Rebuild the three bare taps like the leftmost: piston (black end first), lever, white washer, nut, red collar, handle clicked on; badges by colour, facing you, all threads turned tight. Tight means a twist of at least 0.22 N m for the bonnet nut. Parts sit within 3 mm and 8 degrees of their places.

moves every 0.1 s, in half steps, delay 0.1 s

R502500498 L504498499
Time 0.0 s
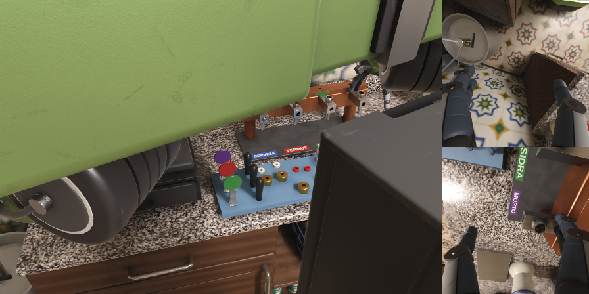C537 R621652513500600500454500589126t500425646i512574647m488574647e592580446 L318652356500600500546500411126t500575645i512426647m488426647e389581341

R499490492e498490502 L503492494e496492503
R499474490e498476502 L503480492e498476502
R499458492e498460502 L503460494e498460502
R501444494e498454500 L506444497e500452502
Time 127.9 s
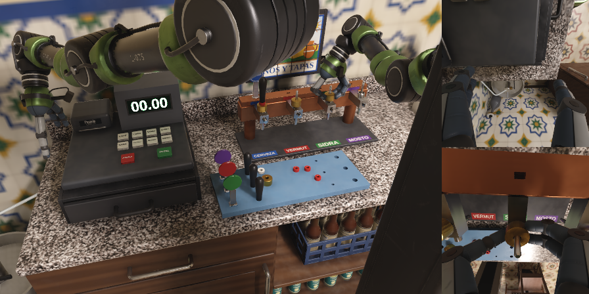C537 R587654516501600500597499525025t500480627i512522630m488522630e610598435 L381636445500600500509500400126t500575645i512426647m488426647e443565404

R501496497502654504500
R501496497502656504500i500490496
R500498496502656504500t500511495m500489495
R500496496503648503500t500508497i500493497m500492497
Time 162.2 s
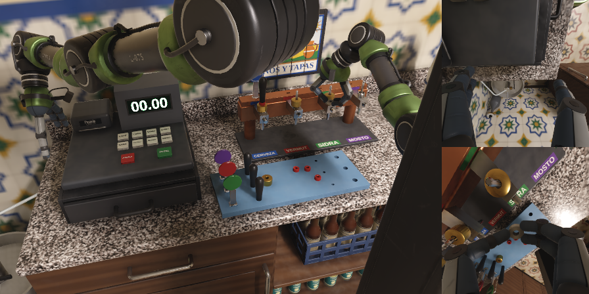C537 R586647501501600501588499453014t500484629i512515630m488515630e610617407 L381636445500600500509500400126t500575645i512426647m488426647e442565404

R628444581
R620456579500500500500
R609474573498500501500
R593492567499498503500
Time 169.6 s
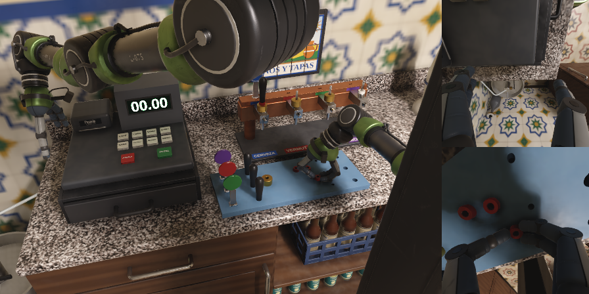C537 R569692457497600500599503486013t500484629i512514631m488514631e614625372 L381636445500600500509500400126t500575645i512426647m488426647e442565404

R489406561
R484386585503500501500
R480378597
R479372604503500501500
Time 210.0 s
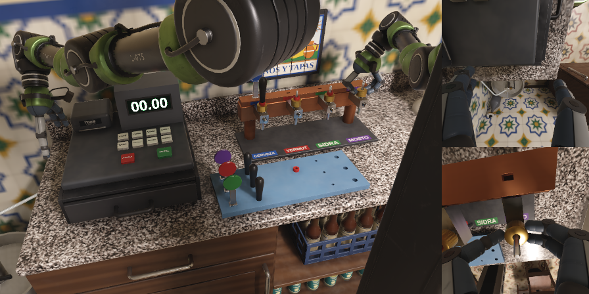C537 R616654523501600500597499523029t500476629i512522630m488522631e624592440 L381636445500600500509500400126t500575645i512426647m488426647e442565404

R501498497500586500500t500517488i500486492m500485492
R501498497500630500500
R501496497500648500500t500513493i500488495m500486494
R501496497501654502500t500511495i500490496m500488495
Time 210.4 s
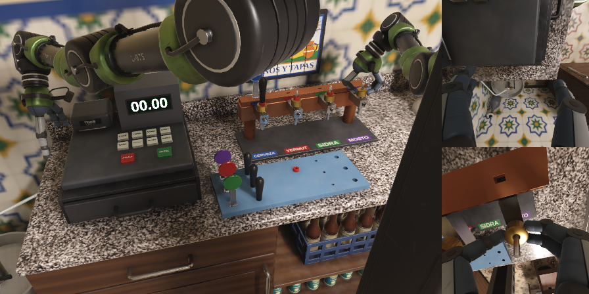C537 R617654523501600500600499494025t500479627i512521630m488522631e623597435 L381636445500600500509500400126t500575645i512426647m488426647e442566404

R499496498503656503500t500510495
R499496498503656503500t500509496i500491496m500489495
R499496498505648502500t500509497i500492497m500490496
R497494499505606502500t500508497i500493497m500491496
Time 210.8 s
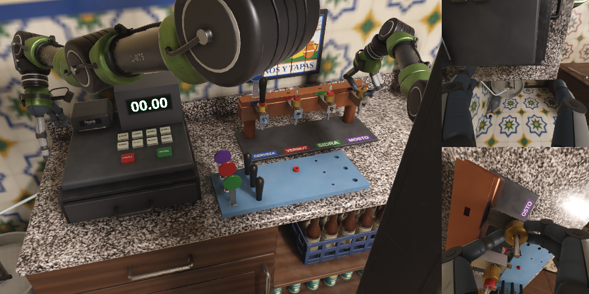C537 R617654523501600498560497420025t500479628i512520630m488521631e620607424 L381636445500600500509500400126t500575645i512426647m488426647e442565404

hold
R497496499504524500500t500507497i500494497m500492496
Ri500495498m500493497
Rt500506498
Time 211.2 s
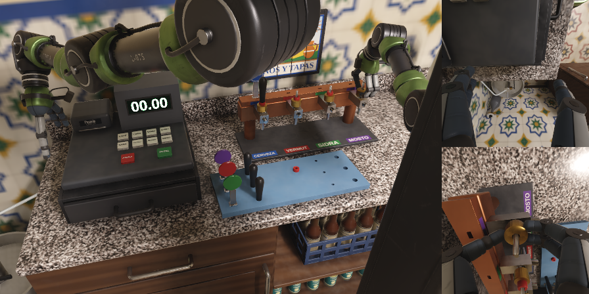C537 R617654523499600499518499402026t500478628i512520630m488521631e617610420 L382636445500600500509500400126t500575645i512426647m488426647e443565404

hold
Rm500494497
Rt500503499i500498499m500497499
R499496498500502500500t500500499i500499500m500499500
R499496498500478500500t500498500i500501500m500501500
R498498496500430500500t500497500i500503500m500503500
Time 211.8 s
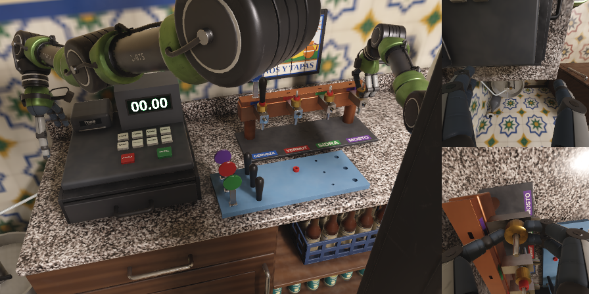C537 R617654523500600500517500401027t500477629i512521631m488521631e617610419 L382636445500600500509500400126t500575645i512426647m488426647e442565404

R499498498500386500500m500503500
R502498499502360499500m500503500
R503496501503350501500
R503498501502346504500
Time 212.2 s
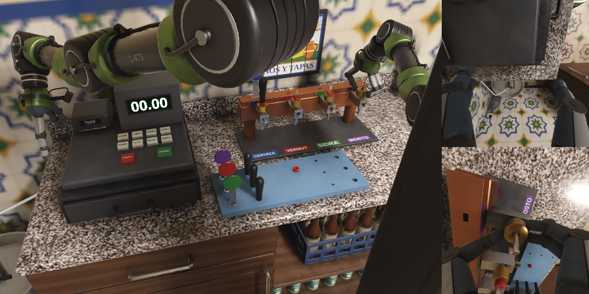C537 R616654522501600498562498422032t500475629i512524631m488524631e620608423 L381636445500600500509500400126t500575645i512426647m488426647e442565404

R500496500502346504500i500501500
R499496498502346504500
R498494496500372504500i500499499m500499499
R498494494500416504500t500507497i500494498m500494497
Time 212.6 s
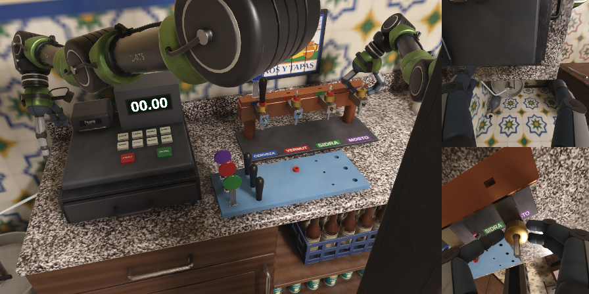C537 R617654523502600500600498497033t500475629i512524631m488525631e623597436 L381636445500600500509500400126t500575645i512426647m488426647e442565404

R500496496499484503500t500503501i500497500m500496500
R501498497500556500500t500506497i500496498m500495498
R501498497500610500500t500512493i500490495m500489495
R501498497500640500500t500518488i500487493m500485492
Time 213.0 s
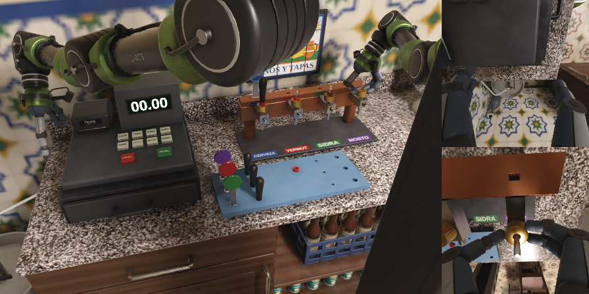C537 R616654523500600500598500521028t500478629i512521630m488523631e624592440 L381636445500600500509500400126t500575645i512426647m488426647e443565404

R501496497501650502500t500513493i500490496m500488495
R501496497501654502500t500511495i500491497m500489496
R500496496503656501500t500512494i500490496m500488495
R498496496504656500500t500513494i500489496m500487495
